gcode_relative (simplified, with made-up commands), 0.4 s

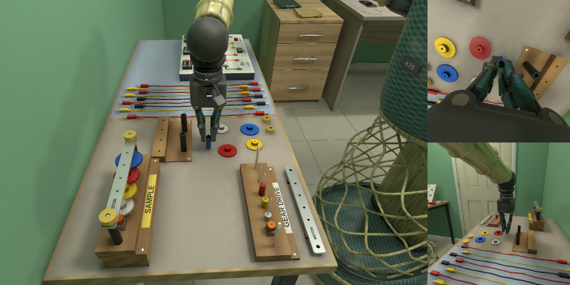R 727 15 53, 0 1 -100, 99 -13 0, 11. Camera 817 576 499, -14 -75 -65, -98 18 1

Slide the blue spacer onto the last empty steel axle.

G91 G1 X-28.5 Y47.9 Z40.9 A0.0 B0.0 C0.0 S0.0
